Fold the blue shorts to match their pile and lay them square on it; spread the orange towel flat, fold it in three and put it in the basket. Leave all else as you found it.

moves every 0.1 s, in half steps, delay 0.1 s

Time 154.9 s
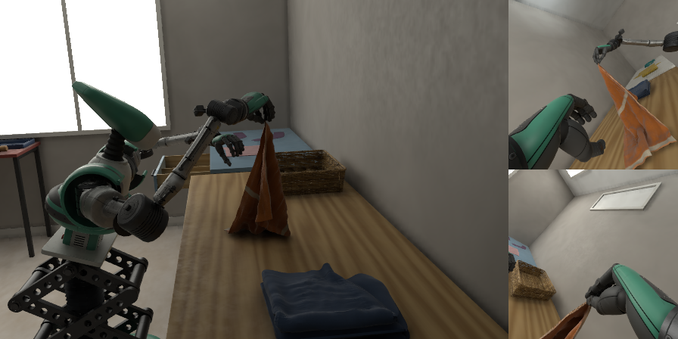C514 R503550603541564565534423555000t514543624i521549625m503554627r488547621l473549609e428598526 L475600692541571442459571558044t515482624i521423625m504424625r488423622l472421609e372599764

hold
hold
hold
hold
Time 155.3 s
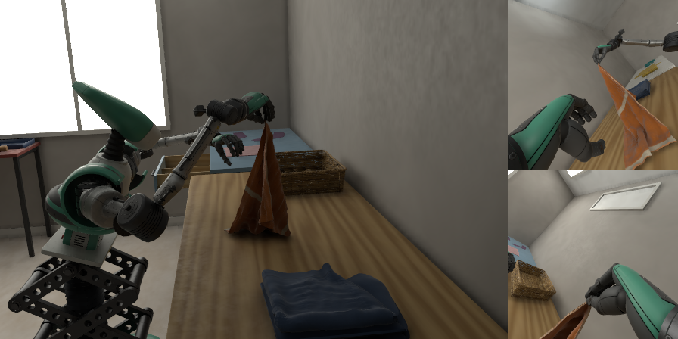C514 R503550603541564565534423555000t514543624i521549625m503554627r488547621l473549609e428598526 L475600692541571442459571558044t515482624i521423625m504424625r488423622l472421609e372599764

hold
hold
hold
hold
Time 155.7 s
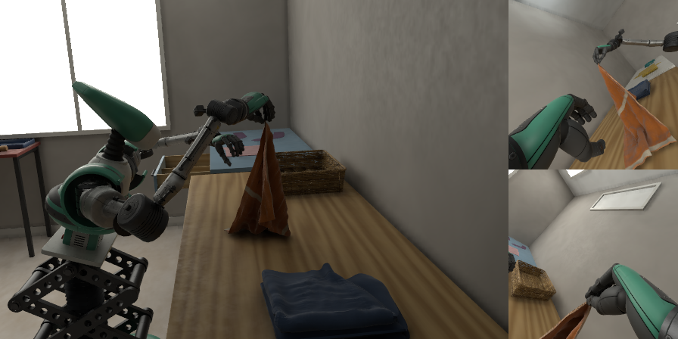C514 R503550603541564565534423555000t514543624i521549625m503554627r488547621l473549609e428598526 L475600692541571442459571558044t515482624i521423625m504424625r488423622l472421609e372599764

hold
hold
hold
hold
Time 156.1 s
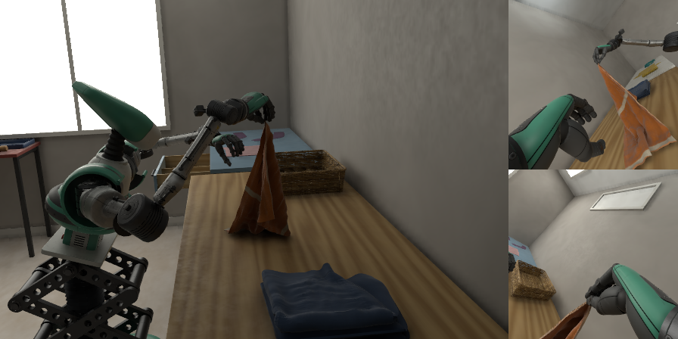C514 R503550603541564565534423555000t514543624i521549625m503554627r488547621l473549609e428598526 L475600692541571442459571558044t515482624i521423625m504424625r488423622l472421609e372599764

hold
hold
hold
hold
hold
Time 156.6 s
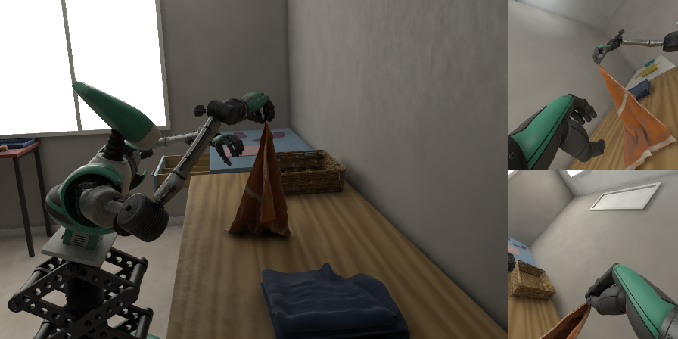C514 R503550603541564565534423555000t514543624i521549625m503554627r488547621l473549609e428598526 L475600692541571442459571558044t515482624i521423625m504424625r488423622l472421609e372599764

hold
hold
hold
hold
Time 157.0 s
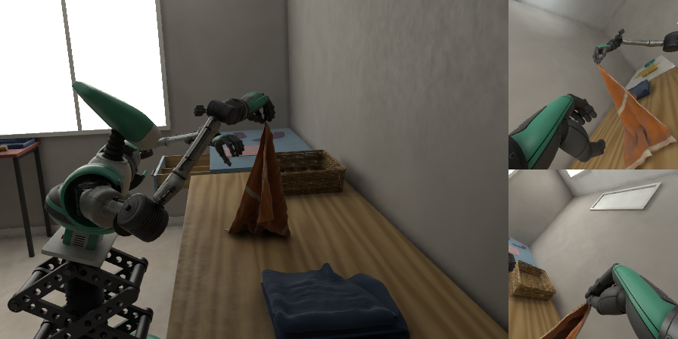C514 R503550603541564565534423555000t514543624i521549625m503554627r488547621l473549609e428598526 L475600692541571442459571558044t515482624i521423625m504424625r488423622l472421609e372599764

hold
hold
hold
hold
hold
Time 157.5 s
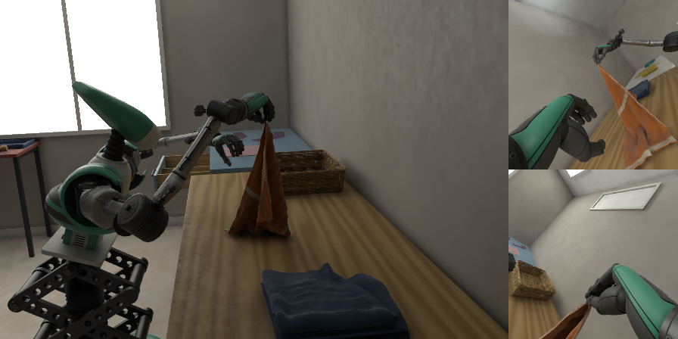C514 R503550603541564565534423555000t514543624i521549625m503554627r488547621l473549609e428598526 L475600692541571442459571558044t515482624i521423625m504424625r488423622l472421609e372599764

hold
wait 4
R499510496499502501500 L503500500503502500500t500499500i500502500m500502500r500502500l500502500
R499522493497504503500 L508504500506504503500t500495500m500501500
R498536487496506504500 L514506500509508506500t500499500m500501500
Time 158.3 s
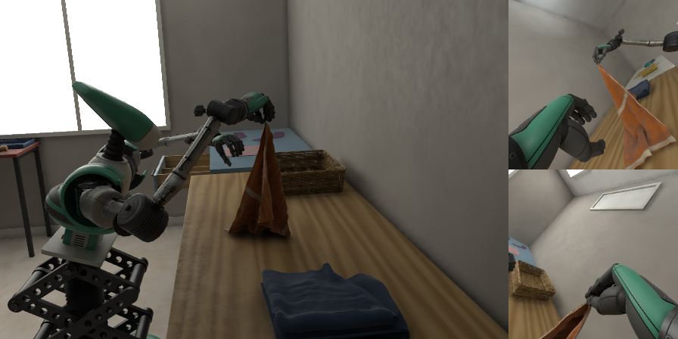C514 R503551602541565565534424555000t514543624i521549625m503554627r488547621l473549609e428598525 L475600692540571443459570558043t515482624i521424625m504424625r488424622l472421609e372599764

R500544483493506504500 L517508500511510506500t500494500i500503500m500502500
R500556480492508506500 L521510498514512506500t500501500i500501500m500501500
R498560479493510507500 L523510497516512507500
R497564477493510507500 L523512497516514507500i500499500
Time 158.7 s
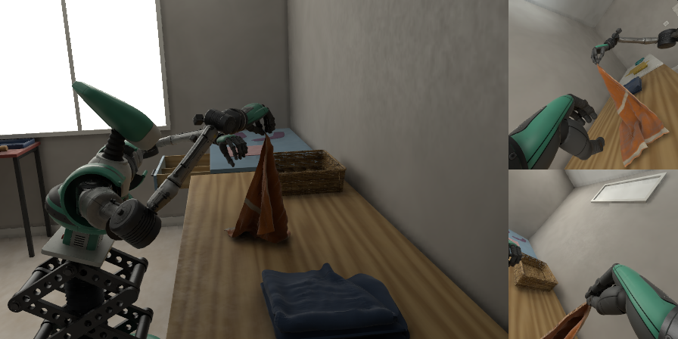C514 R503560599541569560539427556000t514543624i521549625m503554627r488547621l473549609e423600522 L479602692534577446461564566036t515478624i521427625m504426625r488425622l472423609e379598764

R497564477492510506500 L521514498516514507500
R500564477492510506500 L521514498516514507500
R500564477492510509500 L523514497517512506500
R498564479492510509500e460498481 L521514496517512506500
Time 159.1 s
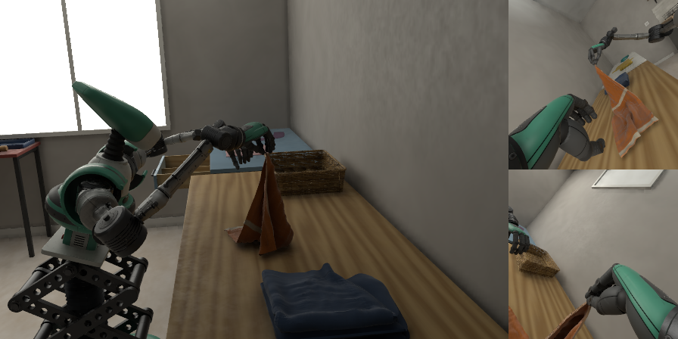C514 R503573594543573553547432557000t514543624i521549625m503554627r488547621l473549609e415603517 L483605692524584452465554576039t515480624i521426625m504426625r488425622l472423609e389596762

R497564477490510507500 L521516496517512508500
R497562477492510506500 L521516496517514508500
R500564477492510506500 L520520494516514507500
R500564477492510509500 L520520494516514507500
